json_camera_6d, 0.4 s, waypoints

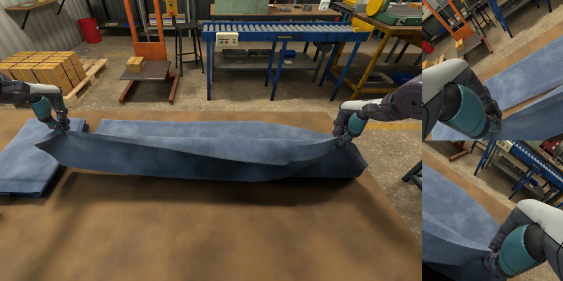R 395 -4 617, 0 74 67, 0 -67 74, 0, tips 23 52 153, 26 71 154, 5 61 154. L -441 -43 599, 0 74 67, 1 67 -74, 0, tips 21 -46 154, 30 -60 154, 11 -60 154. Base. Head 0 43. Camera 592, 0 -73 -68
{"right": {"position": [0.395, -0.004, 0.617], "rotation": [-1.000, 0.001, 0.001, 0.000, -0.670, 0.743], "gripper": 0.000, "thumb": [0.023, 0.052, 0.153], "index": [0.026, 0.071, 0.154], "middle": [0.005, 0.061, 0.154]}, "left": {"position": [-0.441, -0.043, 0.599], "rotation": [1.000, -0.007, 0.001, 0.006, 0.674, -0.739], "gripper": 0.000, "thumb": [0.021, -0.046, 0.154], "index": [0.030, -0.060, 0.154], "middle": [0.011, -0.060, 0.154]}, "base": [0.000, 0.000, 0.000], "head": [-0.001, 0.750]}

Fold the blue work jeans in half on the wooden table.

{"right": {"position": [0.396, -0.016, 0.627], "rotation": [-1.000, 0.002, 0.002, 0.000, -0.674, 0.738], "gripper": 0.000, "thumb": [0.026, 0.086, 0.136], "index": [0.029, 0.046, 0.144], "middle": [0.007, 0.051, 0.148]}, "left": {"position": [-0.441, -0.056, 0.611], "rotation": [1.000, -0.005, 0.004, 0.006, 0.679, -0.734], "gripper": 0.000, "thumb": [0.026, -0.086, 0.136], "index": [0.028, -0.036, 0.142], "middle": [0.007, -0.048, 0.147]}, "base": [0.000, 0.000, 0.000], "head": [-0.001, 0.750]}
